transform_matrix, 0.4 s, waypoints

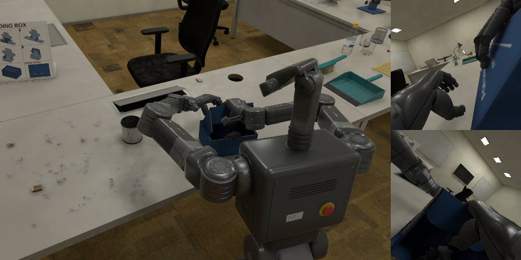R 520 -2 151, 49 0 -87, 87 2 49, 47, tips 15 15 125, 21 78 125, 4 77 125, -12 76 122, -28 81 109. L 635 -5 89, -9 -63 -77, -45 71 -54, 47, tips 15 -16 124, 21 -78 125, 4 -78 125, -12 -78 122, -28 -81 109. Base. Camera -522 505 963, 74 -27 -61, -29 -95 6
right matrix: -0.017 0.872 0.490 0.520 1.000 0.017 0.004 -0.002 -0.005 0.490 -0.872 0.151; gripper: 0.047; thumb: 0.015 0.015 0.125; index: 0.021 0.078 0.125; middle: 0.004 0.077 0.125; ring: -0.012 0.076 0.122; little: -0.028 0.081 0.109
left matrix: -0.888 -0.451 -0.089 0.635 -0.299 0.715 -0.632 -0.005 0.349 -0.535 -0.769 0.089; gripper: 0.047; thumb: 0.015 -0.016 0.124; index: 0.021 -0.078 0.125; middle: 0.004 -0.078 0.125; ring: -0.012 -0.078 0.122; little: -0.028 -0.081 0.109
base: 0.000 0.000 0.000

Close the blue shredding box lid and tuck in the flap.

right matrix: 0.007 0.917 0.400 0.506 1.000 -0.006 -0.004 -0.002 -0.001 0.400 -0.917 0.161; gripper: 0.032; thumb: 0.016 0.019 0.124; index: 0.021 0.076 0.125; ring: -0.013 0.076 0.122
left matrix: -0.898 -0.428 -0.103 0.616 -0.276 0.729 -0.626 -0.008 0.343 -0.533 -0.773 0.089; gripper: 0.048; middle: 0.004 -0.077 0.125
base: 0.000 0.001 0.000
